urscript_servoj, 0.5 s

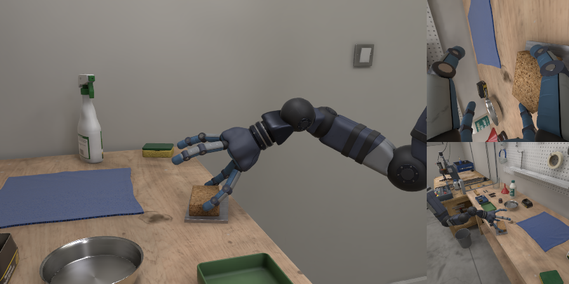R joints 50 14 108 -55 -55 -105, 466 -283 964, 82 -25 -52, -14 79 -60, 149, tips 0 -83 147, 83 -3 146, -4 82 147, -82 0 147. Torso joints 392. Base. Camera 668 499 1241, -29 -93 -25, -96 30 0
servoj([0.8763, 0.2509, 1.8771, -0.9523, -0.9603, -1.8245])
rq_move(2)
set_thumb([0.000, -0.083, 0.147])
set_index([0.083, -0.003, 0.146])
set_middle([-0.004, 0.082, 0.147])
set_ring([-0.082, 0.000, 0.147])
set_torso([0.392])
set_base([0.000, 0.000, 0.0000])

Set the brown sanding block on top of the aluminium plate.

servoj([0.8493, 0.2686, 1.8433, -0.8899, -0.9609, -1.8713])
rq_move(0)
set_thumb([0.000, -0.099, 0.139])
set_index([0.092, 0.012, 0.142])
set_middle([0.013, 0.093, 0.141])
set_ring([-0.099, 0.000, 0.139])
